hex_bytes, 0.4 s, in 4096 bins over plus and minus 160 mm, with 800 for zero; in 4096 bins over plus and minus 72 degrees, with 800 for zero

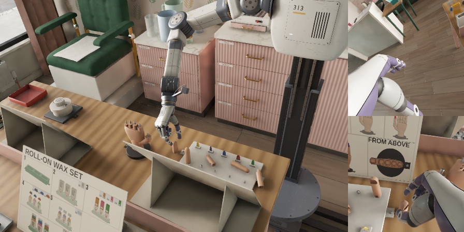R -66 844 903, 34 87 -35, -69 -2 -73, 21, tips 15 22 124, 15 72 125, 6 43 74, -10 40 66, -21 39 60. L 506 483 654, 0 100 0, 17 0 99, 96, tips 15 12 123, 21 -106 124, 4 -106 125, -13 -107 122, -28 -104 102. Base. Camera 913, -5 62 78, 100 8 0

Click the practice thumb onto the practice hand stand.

7F481082F92C6E556DC8B800800800800800800800800800800800800800800800800800800800800800000800800800800800800800800800800800800800800800800800800
